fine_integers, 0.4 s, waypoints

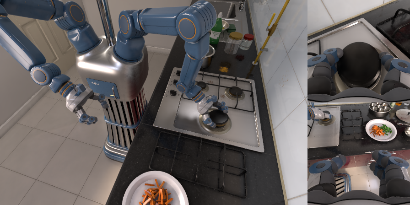R 428 156 198, 10 80 -59, 99 -15 -3, 51, tips 0 -38 116, 15 36 117, -15 36 117. L 204 629 48, 30 82 -50, 91 -40 -11, 78, tips 0 53 116, 15 -41 117, -15 -55 117. Camera 728 486 689, -62 -21 -76, -29 96 -3
42806,15611,19793,-18083,-15238,-8779,5097,0,-3770,11601,1525,3587,11733,-1525,3587,11733,20373,62858,4759,-19445,-11940,-10361,7825,0,5277,11592,1520,-4080,11738,-1541,-5537,11693

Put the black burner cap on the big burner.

43063,25094,16793,-18531,-15133,-8282,4344,0,-3557,11523,1525,3406,11801,-1525,3406,11801,19972,62110,4159,-19429,-11952,-10352,6325,0,4567,11594,1520,-4213,11738,-1349,-4244,11692
